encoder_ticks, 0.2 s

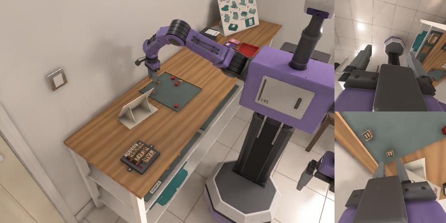R joints 141 46 -83 92 63 -58 96, 73 -717 120, 0 1 -100, 35 94 1, 32. L joints 146 8 26 56 19 -117 55, 574 191 469, 0 0 -100, 0 -100 0, 94. Torso joints 780. Base. Camera 1018 36 1033, -58 -40 -71, -57 82 0
3649,2577,1103,3093,2763,1384,3145,32,3711,2140,2343,2684,2260,718,2679,94,780,0,0,2048

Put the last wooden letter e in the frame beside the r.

3616,2644,1172,3068,2755,1468,3118,32,3711,2141,2343,2684,2260,719,2678,94,780,0,0,2048
